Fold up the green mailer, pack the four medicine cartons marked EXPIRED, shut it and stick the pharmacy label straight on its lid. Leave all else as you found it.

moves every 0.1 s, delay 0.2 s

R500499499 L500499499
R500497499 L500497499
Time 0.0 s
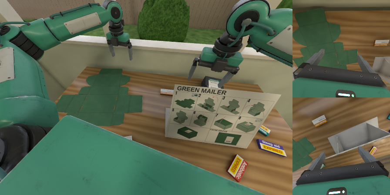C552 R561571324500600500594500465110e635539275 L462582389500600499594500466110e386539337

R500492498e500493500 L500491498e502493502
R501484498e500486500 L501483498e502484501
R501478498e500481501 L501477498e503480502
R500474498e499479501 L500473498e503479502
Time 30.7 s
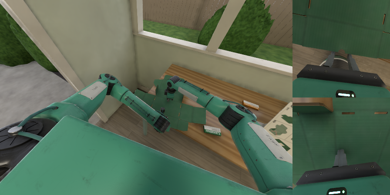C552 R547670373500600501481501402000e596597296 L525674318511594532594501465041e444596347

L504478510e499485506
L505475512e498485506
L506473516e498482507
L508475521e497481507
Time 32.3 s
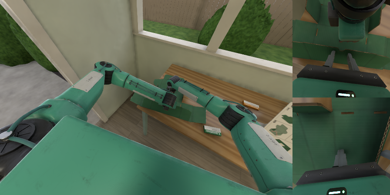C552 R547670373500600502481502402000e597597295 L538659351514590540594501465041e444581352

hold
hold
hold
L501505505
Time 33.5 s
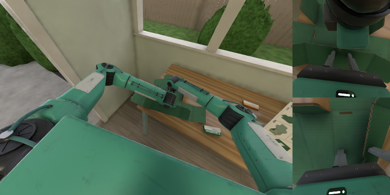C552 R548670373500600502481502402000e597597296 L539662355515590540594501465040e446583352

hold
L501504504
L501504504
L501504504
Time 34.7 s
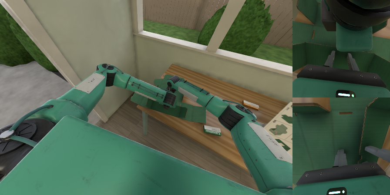C552 R548670373500600502481502402000e597597296 L539664356514591540594501465040e446584352

L501505504
hold
L501505504
L501505505
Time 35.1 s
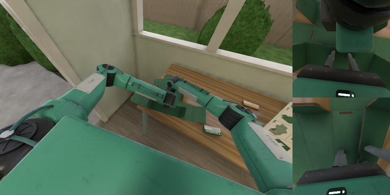C552 R548670373500600502481502402000e597597296 L539665356514591540594501465040e446584352

hold
L501505505
hold
L501506505
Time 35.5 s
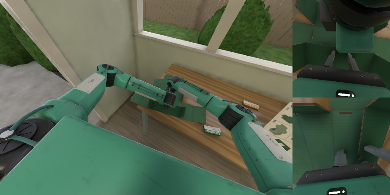C552 R548670373500600502481502402000e597597296 L540665356514591540594501465040e446584352

hold
hold
hold
L498493499
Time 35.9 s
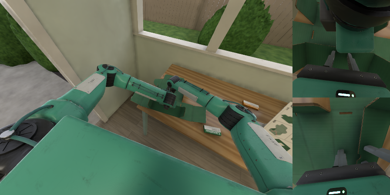C552 R548670373500600502481502402000e597597296 L540665356514591540594501465040e446585352

L494482493
L492477486
R501504497 L490477479499499500500e494489503
R504486498 L489482474495499502500e497491502
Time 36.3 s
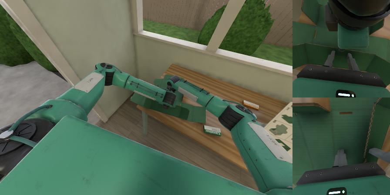C552 R547669373500600501481501402000e596597295 L537659353515590540594500465041e443582352

R508465498 L489486471492500503500e497494501
R512455493 L489490467489500504500e497496501
R516459484 L487491468488500505504
R522468474e533486487 L480485482488499505500
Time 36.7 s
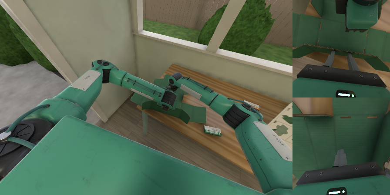C552 R550658371500600501481501402000e603592294 L533652340511595530594500466041e442579352

R526474466 L474477498488497504506
R526478462 L472481506490488501500
R524481460499499500516 L474490508493479499500
R520488457500499500500 L475498508496473499500
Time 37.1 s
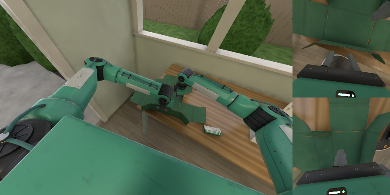C552 R559647360500600501481501402000e615588289 L524646337505599516595500470047e435576353

R515496453501499499523 L475501507497471499503e477504495
R510502451501498499500 L477502506498471498500e477503495
R508505449501498499520 L476502506498470498500e476504494
R507507448501499499500 L476502507497470498500
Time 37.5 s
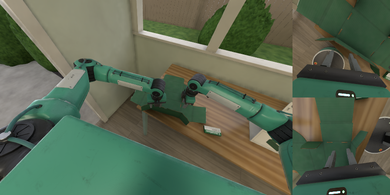C552 R567643341501600503482503402036e630587275 L513645341502599511599497510050e423577351

R505507452501499499500e520501470 L476501507497470498503
R503505470501499500500 L476502506498470498500
R501501489 L477501507498471498500
L480502506498475498500
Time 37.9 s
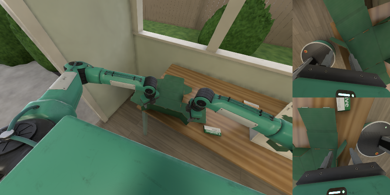C552 R570646321502600506485506401056e641588260 L502646344501600507581495559053e409579348

L484501505499481498500
L488500503499485499500
L490500502499488499503e492497497
L495500501500493499500e496497499
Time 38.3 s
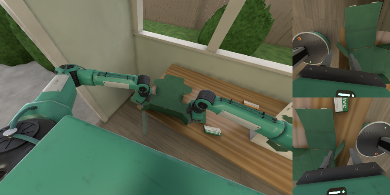C552 R570646320501600505485506401056e641588260 L494646346501600505558495581053e402580344

hold
hold
hold
hold
hold
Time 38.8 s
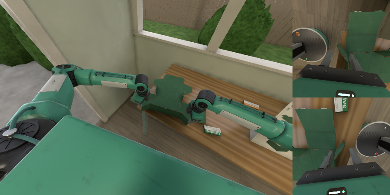C552 R570645320501600505485506401056e641588260 L493646347502600505553495585056e400579343

hold
hold
hold
R499499499
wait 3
R500512498500500500492 L499512499500500500492
R500525498500500499482 L499524499500500500481
R501527501 L500526502
R504521504500500500484 L500521505500500500484
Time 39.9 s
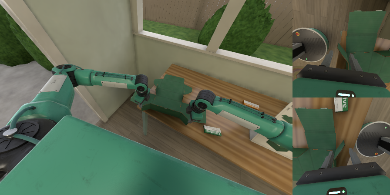C552 R569647320502600505485506401048e641589260 L493649347502600505553495585048e400580343

R507511506 L500511510
R509503509501500500490 L500502513500500500488
R509499512501500500488 L501498515
R507499513500499500488e499495506 L503500514500501500495
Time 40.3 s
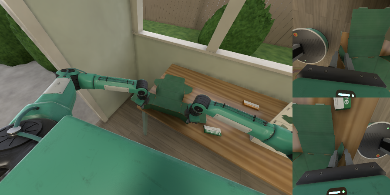C552 R571657322502600505485505401022e639593259 L493658350501600505553495585021e401584342

R506498514499497500500 L505498514500502500492
R506499513499495500500 L505498513499505501500
R504499512498488500500 L506498511498513502500e512494507
R503499512496480500500 L507499510497520502500
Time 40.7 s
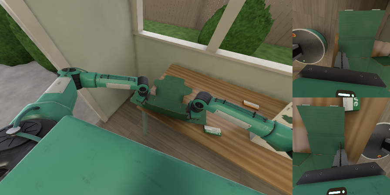C552 R574656328502600505487505401002e639591261 L494657356502600504554495584002e403584343

R500499513497473500500 L509499510498527502500
R497499514498468500500 L511499509499532501500
R494499515499463500500e490492518 L513498508500537501500
R492499515500461500500e490491518 L515498506500539501500
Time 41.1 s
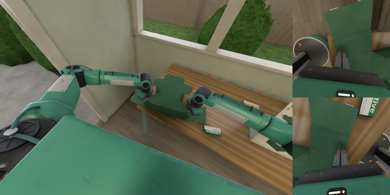C552 R575656334500600501521501402002e636589267 L498657362500600500580500561002e410582346

R490499513500461499500e489493518 L517499503501539501500
R488499512500460499500e488494518 L518499501501540500500
R486499510500460500500 L518499498500540500500
R485499507500460500500 L517499495500540500500e520494506
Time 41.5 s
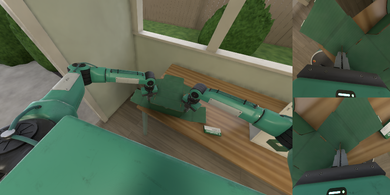C552 R572657340500600501566501425002e633586272 L504657364499600500599501514002e416580349

R483499505500460500500 L516499493501540500500
R483499503500460500500 L515499492501540500500
R483499500500460500500 L513499489500540500500
R483499496500460500500e491494511 L511499486500540500500
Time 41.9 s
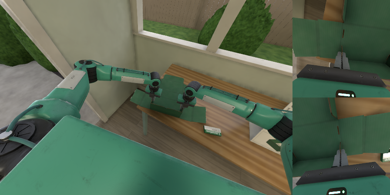C552 R565657344500600501597501476002e628584278 L512658362500600500589500454002e423578351

R484499493500460500500e492494510 L508499484500540500500
R485499491500460500500e494494508 L506499484500540500500
R486500489499460500500 L504499483500540500500
R488500489499463500500 L502499484500537500500e506494502
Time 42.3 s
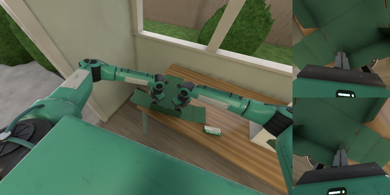C552 R557656344500600501593500536002e625582283 L518657357500600500547500412002e429577352

R494500492500477500500 L500499490500524500500
R499499496500492500500 L499499496
L499499499500502500500
hold
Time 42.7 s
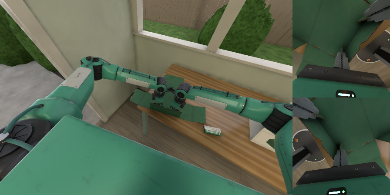C552 R552656341500600501566500575002e623580285 L519657351499600500500500400002e431575353

hold
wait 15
R501499498500500500500 L499499500500498500500
R506499502500514500500 L498499507500485500500
R512500507500531500500 L496499514500469500500
